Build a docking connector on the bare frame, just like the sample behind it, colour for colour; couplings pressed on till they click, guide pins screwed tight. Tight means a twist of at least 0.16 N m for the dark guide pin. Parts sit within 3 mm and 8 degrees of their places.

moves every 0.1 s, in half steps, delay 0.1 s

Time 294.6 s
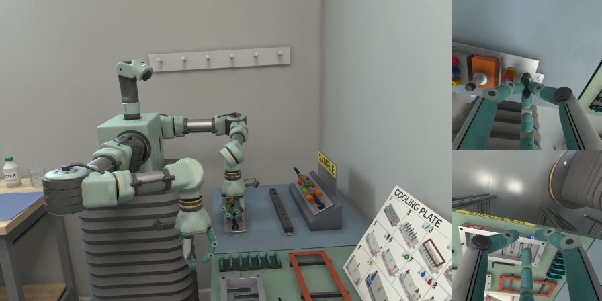C515 R473637466500600500529500596030t500478647i520512647m480512647e409572435 L501653569499600500560501420007t500511646i510493646m490495646e507577637

L501496503498660499500
L501496503498662499500
L501496503498662499500
L501496503498662499500i482515487m521510486
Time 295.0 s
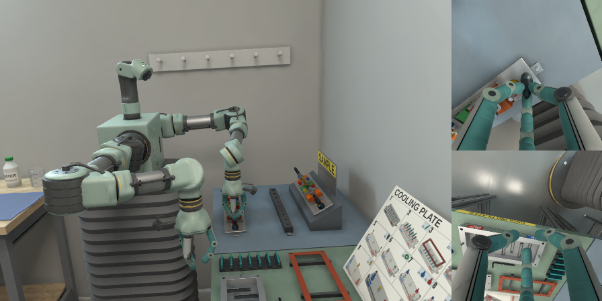C515 R473636466500600500529500596030t500478647i520512647m480512647e409572435 L501653569499600500480500402007t500512646i510493646m490495646e506570636

L499496502499662497500
L499496502499662497500
L499496502499662497500
L499496502500662500500e496478486
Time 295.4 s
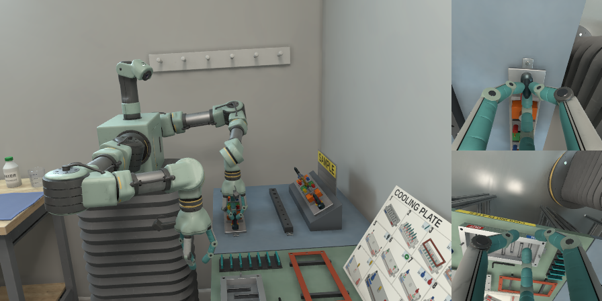C515 R473636466500600500529500596030t500478647i520512647m480512647e409572435 L501653570500600500412500452007t500512646i510494646m490495646e506564633

L500496500500662500500
L500496500500662500500
L499496502500662500500
L499496502498654499500
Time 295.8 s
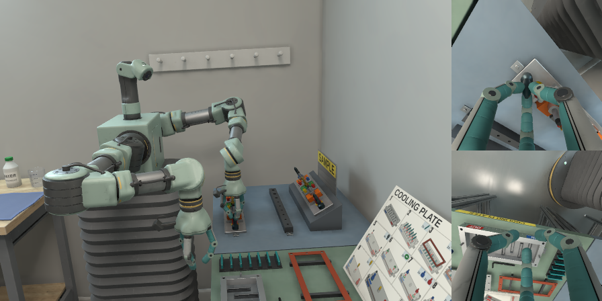C515 R473637466500600500529500596030t500478647i520512647m480512647e409572435 L501653570499600500406499535007t500512646i510494646m490495646e505560631

L499496502498614499500
L499496502498568499500
hold
hold
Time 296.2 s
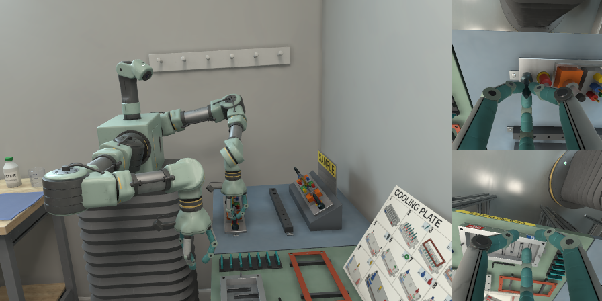C515 R473637466500600500529500596030t500478647i520512647m480512647e409572435 L501653570499600499449500586007t500512646i511494646m490495646e504558630

hold
hold
Lt500487493i485511490m515508490
L497494501501496498500t500496498i495504497m505503497
L499496502501480498500t500501500i501500500m499500500
